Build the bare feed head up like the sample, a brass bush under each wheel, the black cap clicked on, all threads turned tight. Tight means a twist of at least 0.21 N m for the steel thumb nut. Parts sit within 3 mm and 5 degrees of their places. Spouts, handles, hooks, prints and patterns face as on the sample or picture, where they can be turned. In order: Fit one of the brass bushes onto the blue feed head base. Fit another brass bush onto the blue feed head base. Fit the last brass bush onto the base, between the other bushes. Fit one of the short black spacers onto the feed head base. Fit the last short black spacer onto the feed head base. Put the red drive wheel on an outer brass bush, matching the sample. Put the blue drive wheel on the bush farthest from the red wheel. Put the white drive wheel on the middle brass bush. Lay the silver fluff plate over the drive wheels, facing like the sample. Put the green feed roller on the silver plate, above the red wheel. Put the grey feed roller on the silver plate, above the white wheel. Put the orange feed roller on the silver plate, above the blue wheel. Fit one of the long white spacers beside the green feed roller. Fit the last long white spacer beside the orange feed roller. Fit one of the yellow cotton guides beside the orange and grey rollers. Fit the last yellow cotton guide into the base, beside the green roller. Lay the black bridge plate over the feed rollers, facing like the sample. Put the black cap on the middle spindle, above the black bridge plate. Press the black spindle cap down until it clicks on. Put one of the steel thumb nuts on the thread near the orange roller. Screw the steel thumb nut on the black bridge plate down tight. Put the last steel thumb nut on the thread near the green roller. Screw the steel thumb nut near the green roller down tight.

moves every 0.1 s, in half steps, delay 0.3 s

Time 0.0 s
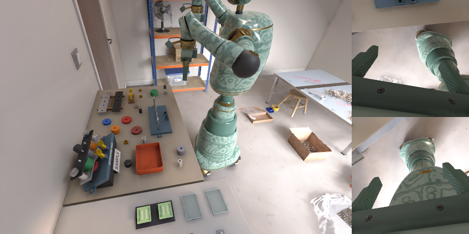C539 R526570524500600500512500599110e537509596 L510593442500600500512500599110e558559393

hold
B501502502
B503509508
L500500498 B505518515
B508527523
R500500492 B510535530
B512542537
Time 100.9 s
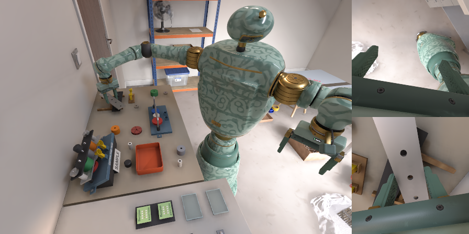C539 R403646461500600500437500422048e453586514 L599615332501600500426501568110e667582342

R532488482500462498500
R532488482500462500500
R532488482500462500500
R532488482500462498500
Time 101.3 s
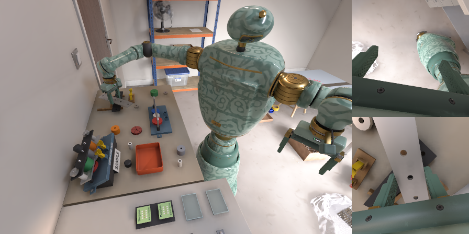C539 R409644458500600500462500408048e454586515 L599615332501600500426501568110e667582342

R530488482500462498500
R530488482498462500500
R532490482498462500500
R532488484500462498500
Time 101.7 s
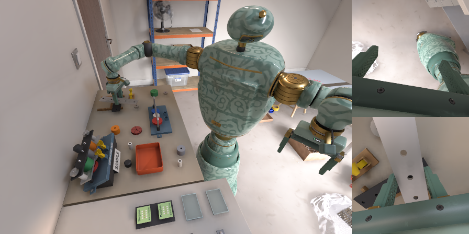C539 R416642454500600500490500401048e454586516 L599615332501600500426501568110e667582342

R532488482500460498500
R532488482500460500500
R532488482500462500500
R532488482500462500500
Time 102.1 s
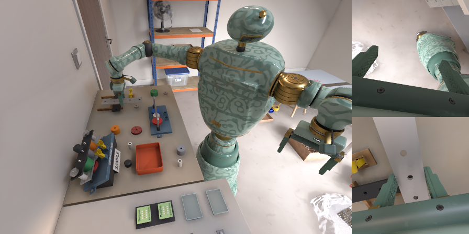C539 R423640450500600500519500402048e454586516 L599615332501600500426501568110e667582342

R532488482500462498500e497492495
R532488482500462498500e497492493
R530488482498462500500e497494493
R532490484500462500500
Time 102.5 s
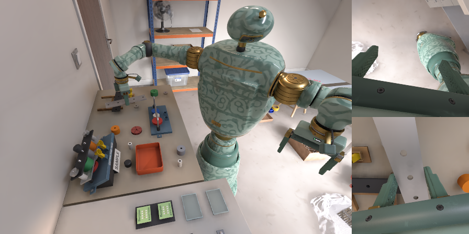C539 R430638446499600500547501411048e454585515 L599615332501600500426501568110e667582342

R532490484500462500500
R530488482500462498500
R530488482500462498500
R532488482500462500500
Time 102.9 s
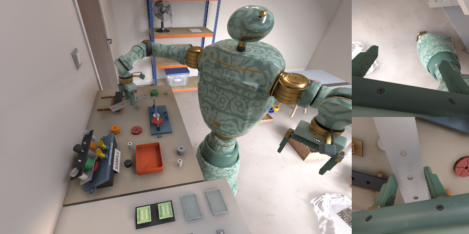C539 R437635443499600500570501428048e453584513 L599615332501600500426501568110e667582342

R532488482498462500500
R532488482498462498500
R532488482500462498500
R532488482500460500500
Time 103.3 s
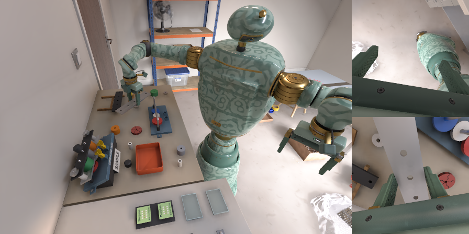C539 R443633439499600500587501451048e452584511 L599615332501600500426501568110e667582342

R530488482500460500500
R532490482500462500500
R532488482500462500500
R532488484500462500500
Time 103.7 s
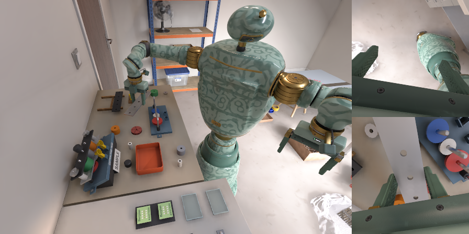C539 R450631435500600500598500479048e451584507 L599616332501600500426501568110e667582342

R530488484500464498500
R525492487498472498500
R516494491498480500500
R509498496500490500500
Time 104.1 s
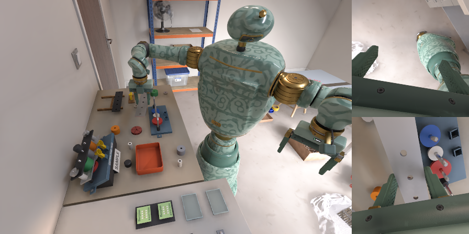C539 R457629431499600500600501507048e449583502 L599616332501600500426501568110e667582342

R502502498
R500504500
R500502502
hold
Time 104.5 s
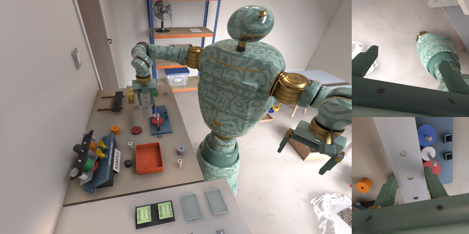C539 R460628430500600500598500520048e449583501 L599615332501600500426501568110e667582342

hold
hold
R522500505498500500500
R543500511
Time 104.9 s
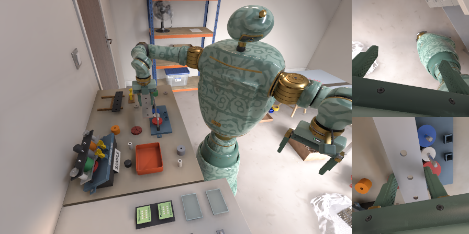C539 R460629430500600500598500520048e449584501 L599615332501600500426501568110e667582342

R554498516496498499500e504490511
R552500515
R533508509498500500500
R512514503
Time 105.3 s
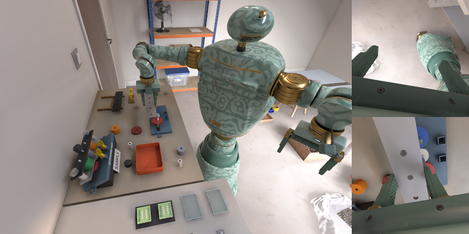C539 R467629432500600498598501520048e449583502 L599616332501600500426501568110e667582342

R502516500
R500516502
R500516502
R502516500
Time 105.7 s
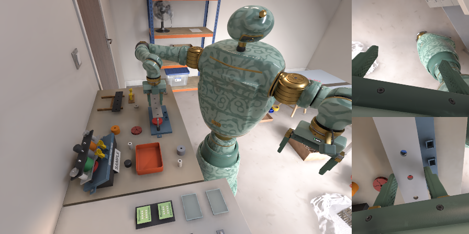C539 R471632433500600498598500520048e449584503 L599615332501600500426501568110e667582342

R500516500
R500518500
R500524500
R502530502
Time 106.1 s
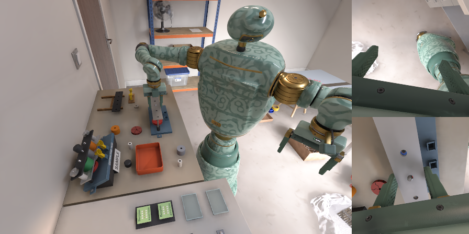C539 R471636433500600498598501520048e449585503 L599615332501600500426501568110e667582342

R502544502
R502552502
R502544500
R502526500
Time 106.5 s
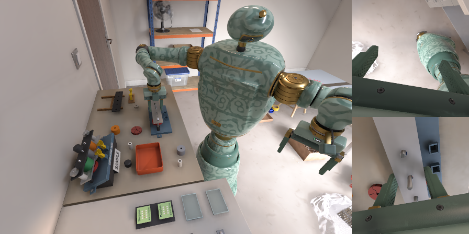C539 R471643433500600498598501520048e450589503 L599615332501600500426501568110e667582342

R502510500
hold
hold
R502504502500498500510
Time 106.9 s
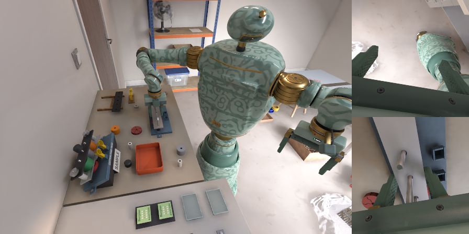C539 R471650433500600497598501520048e450592503 L599615332500600500426501568110e667582342

R502504502500498500508
hold
R500500500
R500496500
R500482500
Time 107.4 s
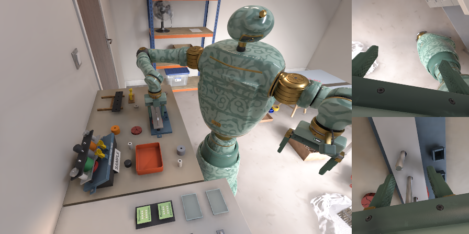C539 R471650433500600498598501521056e450592503 L599616332501600500426501568110e667582342

R500464500
R500452500
R500446500
R500444500
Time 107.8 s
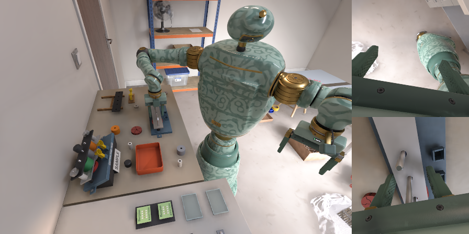C539 R471648433500600497598501521056e450590504 L599615332501600500426501568110e667582342

R500444500
R500440500
R500440500
R500448498500502500500
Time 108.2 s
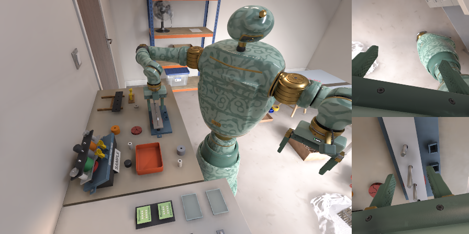C539 R471636433500600497598501521056e449585503 L599615332501600500426501568110e667582342

R500462500
R500480500
R500492500
hold
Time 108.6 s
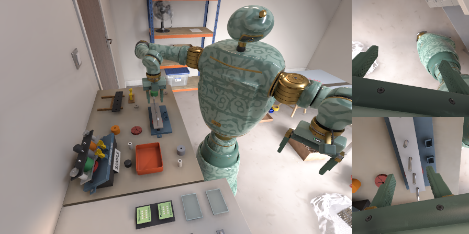C539 R472625433500600497598501520056e449581503 L599615332501600500426501568110e667582342

hold
hold
R500490502e502492500 L502490502e502490502
R502474502e504484501 L502474502e502474502
R502458502e506474501 L502458502e502460502
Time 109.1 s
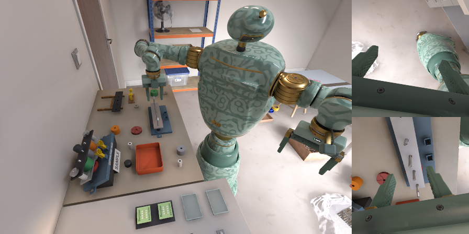C539 R471623433500600497598501520056e449580502 L599615332501600500426501568110e667582342

R502448502e506464499 L502448502e500456500
R502444500e506460499 L500440500e497458497
R500446500e504460499 L500444498e495462497
R498454500e504466499 L500456500e496468499
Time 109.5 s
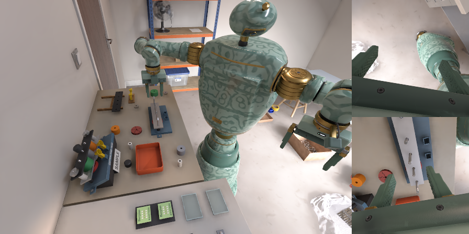C539 R471615433500600497598501520056e450575503 L599607333500600500426501568110e667575342

R500466500e504472499 L500466502e498472500
R500472500e504474499 L500470500e498474500
R500472500e504476499 L498472500e498476500
R500480500e504482499 L498480500e502476502
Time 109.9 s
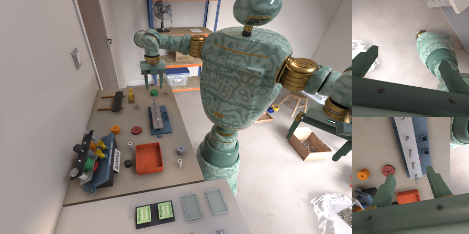C539 R472605433500600497598501520056e451567502 L599597333501600500426501568110e666568342

Re504492499 Le503484505
hold
R500500500
hold
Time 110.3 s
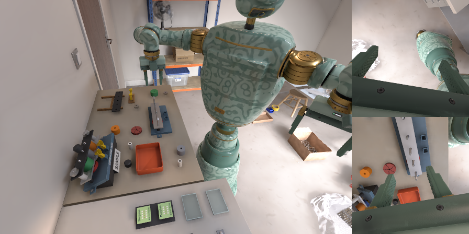C539 R471601433500600497598501520056e452563502 L599593332500600500426501568110e666563342

hold
B501501497
B504507485
B509515467
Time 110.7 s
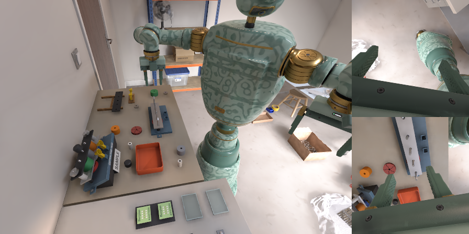C539 R471601433500600497598501520056e452563502 L599593332501600500426501568110e666563342

B514523451
B517527443
B517527442
B515523449
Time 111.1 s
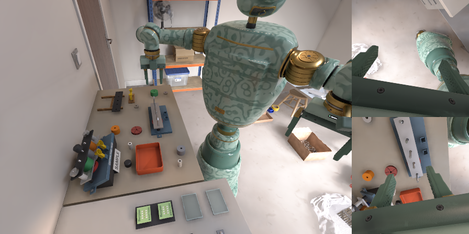C539 R472601436500600497599501512056e458563507 L590593325500600499433501574110e658563329

B510517463
B505508481
hold
hold
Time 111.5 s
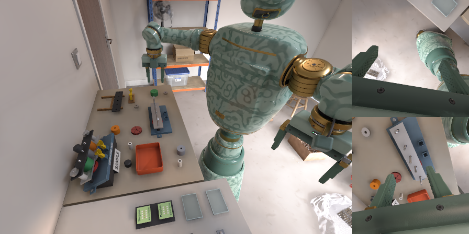C539 R473601440499600497600501497056e471563513 L573594313501600500444501583110e641563307

hold
hold
hold
hold
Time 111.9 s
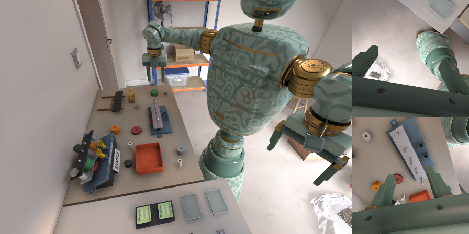C539 R473601442499600497600501496056e471563513 L572593313500600499445501584110e640563306

hold
R498512518496506501503
R494526536492514500506
R490540555487522501500
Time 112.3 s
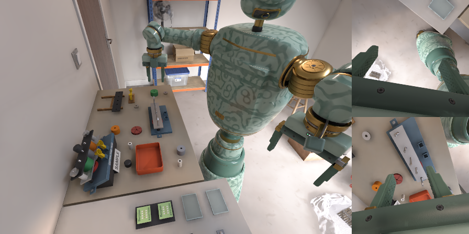C539 R473601441499600497600501496056e471563513 L572593313500600499445501583110e640563306

R487550569485528503504
R488556577485530503500
R487558579485532505504
R486558577482532506500
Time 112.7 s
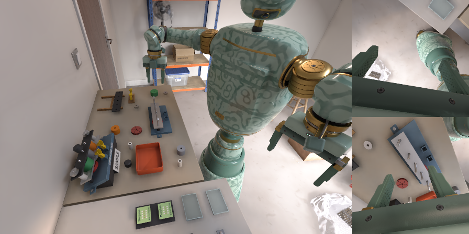C539 R471609452497599489598501481066e481567529 L572593313500600500445501584110e640563306

R486556577482530506504
R485556579484530507500
R483556578484532509500e584474538
R484556576486532509500e573482530
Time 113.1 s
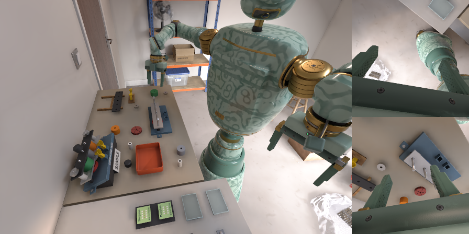C539 R467622468490597479591500459074e502560546 L572593313500600500445501583110e640563306

R484556576486532509500
R483556578485532511500
R484550574487530512500
R487540559492524509500
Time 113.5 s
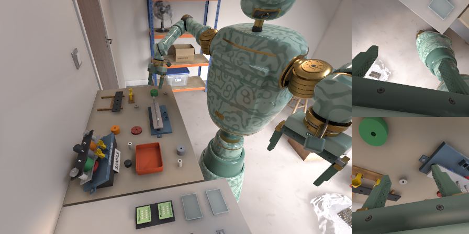C539 R463635485478593472579500439074e517555553 L572593313500600500445501583110e640563306

R492528539494516507500
R496512520
R499502506
R500500500500502500500
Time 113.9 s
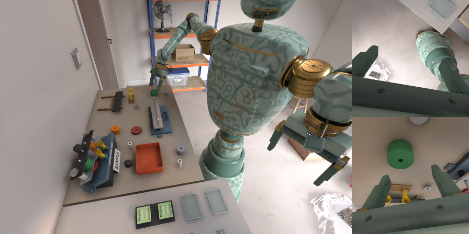C539 R460644498467589470567500426074e524554554 L572593313500600499445501583110e640563306

hold
R500498500500500500500
hold
hold
